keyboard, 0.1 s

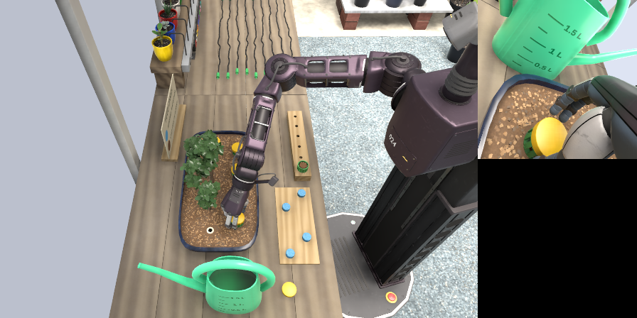R -7 968 499, 0 100 0, -50 0 -87, 47, tips 13 9 105, 20 69 106, 6 69 105, -8 34 55, -19 33 48. Base. Camera 1060, 0 80 60, 100 1 0

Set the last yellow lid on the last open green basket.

> r2 little 1 -1 1
